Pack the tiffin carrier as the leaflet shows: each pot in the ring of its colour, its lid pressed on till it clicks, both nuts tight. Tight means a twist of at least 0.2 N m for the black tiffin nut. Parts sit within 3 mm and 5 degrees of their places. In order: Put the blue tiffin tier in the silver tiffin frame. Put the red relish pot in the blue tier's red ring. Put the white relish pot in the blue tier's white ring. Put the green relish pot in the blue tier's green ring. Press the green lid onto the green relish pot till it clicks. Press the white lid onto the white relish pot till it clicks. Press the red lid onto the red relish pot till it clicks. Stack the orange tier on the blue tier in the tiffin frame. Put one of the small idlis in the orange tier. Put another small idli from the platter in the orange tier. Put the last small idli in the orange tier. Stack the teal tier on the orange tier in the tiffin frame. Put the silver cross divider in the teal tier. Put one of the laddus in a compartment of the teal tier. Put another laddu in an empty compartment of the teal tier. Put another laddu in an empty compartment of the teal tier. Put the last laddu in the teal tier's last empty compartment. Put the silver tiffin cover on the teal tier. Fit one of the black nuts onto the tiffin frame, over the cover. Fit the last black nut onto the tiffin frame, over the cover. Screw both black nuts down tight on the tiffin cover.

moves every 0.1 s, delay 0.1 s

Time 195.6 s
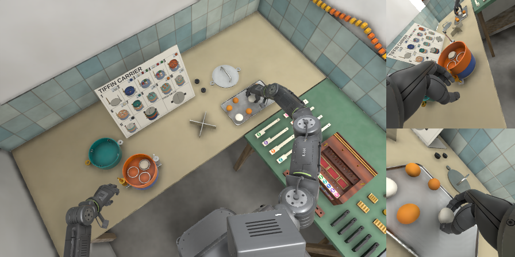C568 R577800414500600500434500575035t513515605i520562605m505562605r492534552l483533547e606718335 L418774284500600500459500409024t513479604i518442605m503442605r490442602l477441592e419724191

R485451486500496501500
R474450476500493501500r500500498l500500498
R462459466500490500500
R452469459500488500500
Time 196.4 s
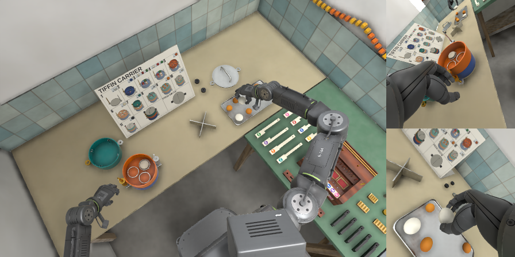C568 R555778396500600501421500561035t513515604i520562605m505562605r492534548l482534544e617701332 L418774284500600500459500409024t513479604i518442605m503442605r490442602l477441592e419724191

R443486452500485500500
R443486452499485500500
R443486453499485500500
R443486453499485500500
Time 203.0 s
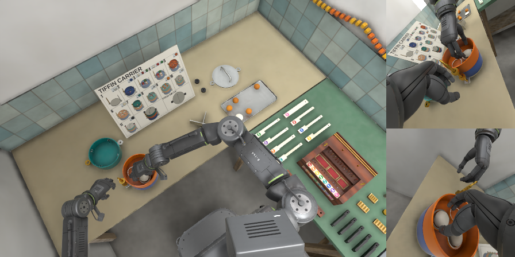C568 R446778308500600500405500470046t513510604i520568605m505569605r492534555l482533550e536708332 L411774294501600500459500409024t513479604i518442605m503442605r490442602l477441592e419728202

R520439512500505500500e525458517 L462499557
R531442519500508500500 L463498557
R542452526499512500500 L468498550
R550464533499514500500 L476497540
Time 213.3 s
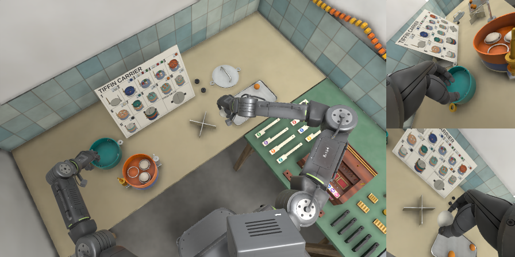C568 R527753369500600500441500580027t512507604i512555605m505538553r492534548l482534543e613692334 L394774319500600500459500409024t513479604i518442605m503442605r490442602l477441592e424725238

R438499462500504501500e441492525
R437499462500504501500
R437499462500504501500
R437499461500504500500
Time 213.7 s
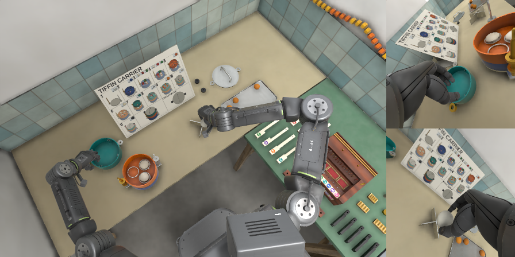C568 R506753358500600500444500583027t512507604i512555605m505538553r492534548l482534543e593690342 L394774319500600500459500409024t513479604i518442605m503442605r490442602l477441592e424725238

R438499461500504500500e426497508
R438499461500504501500e424493502
R438500461500504501500e421482494
R438499462500504501500e419478486
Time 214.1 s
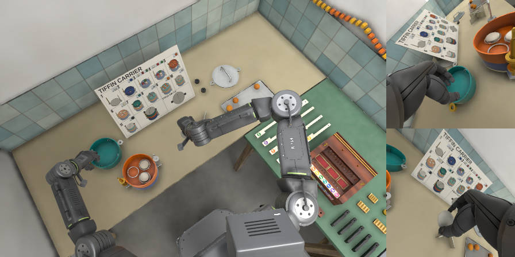C568 R486754345500600500449500586027t512507604i512555605m505538553r492534548l482534543e569688343 L394774319500600500459500409024t513479604i518442605m503442605r490442602l477441592e424725238

R439499462500504500500e419477478
R439499463500504500500e424484473
R439499463500505500500
R439500463500504501500
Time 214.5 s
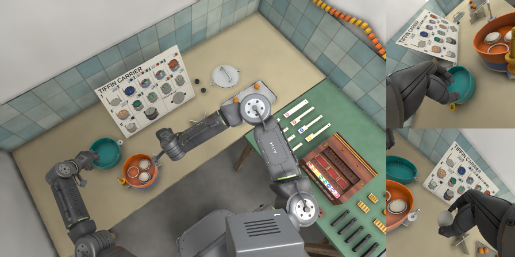C568 R465754333501600500453501588027t512507604i512555605m505538553r492534548l482534543e544682335 L394774319500600500459500409024t513479604i518442605m503442605r490442602l477441592e424725238

R440503463500504501500
R442510464500504501500e444530465
R446519466500504501500e448546464
R452530470e458559464 Le501498504
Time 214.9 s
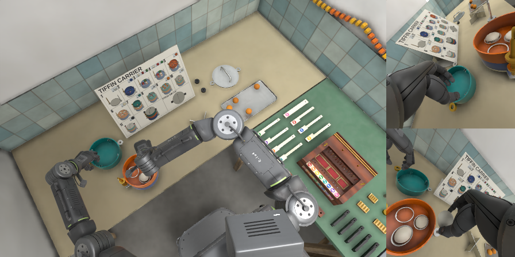C568 R445756321501600499457501590027t512507604i512555605m505538553r492534548l482534543e524690324 L393774319500600500459500409024t513479604i518442605m503442605r490442602l477441592e424725238

R461541475500503501500e466566464
R472550482e475568465
R482556488501502501500e485563467
R491555493e491554471
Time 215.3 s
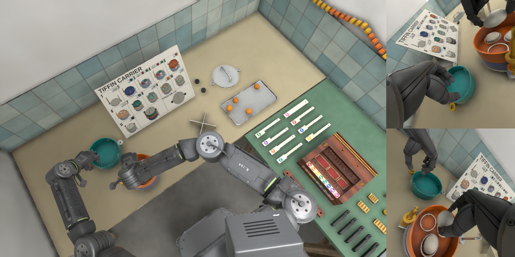C568 R433771314501600499460502592027t512507604i512555605m505538553r492534548l482534543e515710313 L393774319500600500459500409024t513479604i518442605m503442605r490442602l477441592e424725238

R497547497e496541477
R501534500e499528485
R503520501e501517492
L502499499
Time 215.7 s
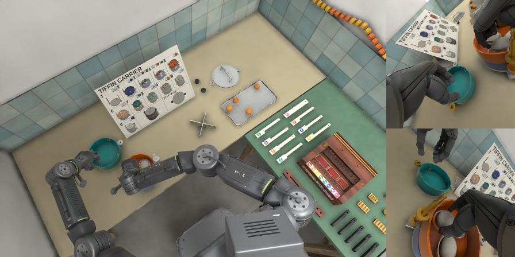C568 R432783313501600500460501592027t512507604i512555605m505538553r492534548l482534543e514721307 L394774319500600500459500409024t513479604i518442605m503442605r490442602l477441592e424725238

hold
hold
hold
Rt499511499r500501499l500501499
hold
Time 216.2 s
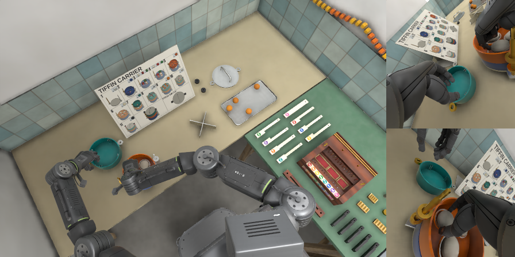C568 R432784313500600500460500592027t512507604i512555605m505538553r492534548l482534543e515722307 L393774319500600500459500409024t513479604i518442605m503442605r490442602l477441592e424725238

hold
R503499501
hold
R503499501
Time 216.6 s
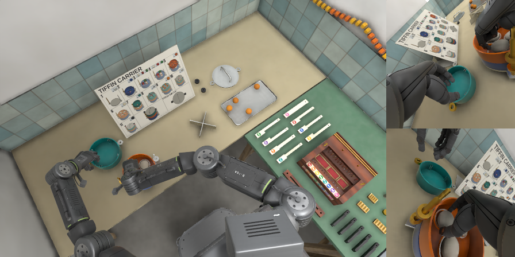C568 R432784314500600500460500592027t511507604i512555605m505538553r492535547l482535542e515722307 L393774319500600500459500409024t513479604i518442605m503442605r490442602l477441592e424725238

hold
hold
hold
R502498504
R503498507t502511500r500501500
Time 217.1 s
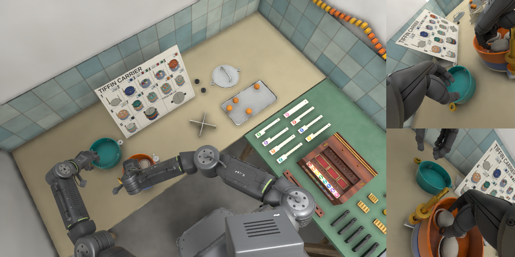C568 R432784314500600500460500592027t511507604i512555605m505538553r492535547l482535542e515722308 L393774319500600500459500409024t513479604i518442605m503442605r490442602l477441592e424725238

R503499507
R502501504
hold
hold
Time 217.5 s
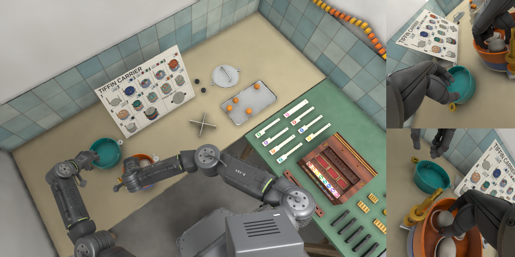C568 R433785316500600500460500592027t512507605i512555605m505538553r492536547l482535542e515722308 L394774319500600500459500409024t513479604i518442605m503442605r490442602l477441592e424725238

hold
R500501499
R498503499
R498506498
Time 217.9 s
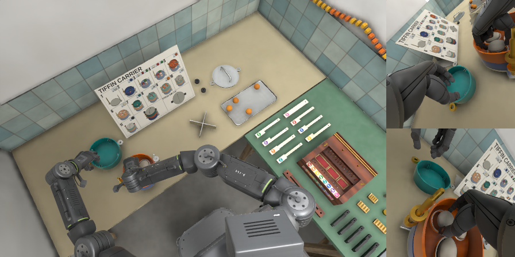C568 R432785316500600500460500592027t512507605i512555605m505538553r492536547l482535542e515722307 L394774319500600500459500409024t513479604i518442605m503442605r490442602l477441592e424725238

R499507499
hold
hold
hold
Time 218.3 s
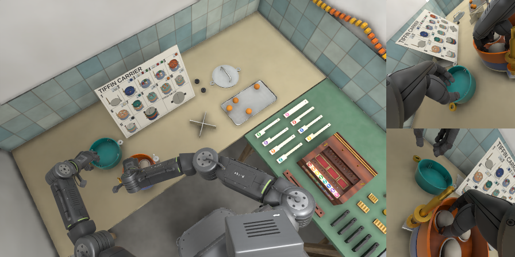C568 R431787316500600500460500592027t512507605i512555605m505538553r492536547l482535542e514723306 L394774319500600500459500409024t513479604i518442605m503442605r490442602l477441592e424725238

hold
Rt500506500i501495499 Lt500504500i500496500m500496500r500496500l500496500
Rt499500500i500499500
Rt500499500i500501500
Rt500498500i500502500
Rt500498500i500502500 Lt500501500
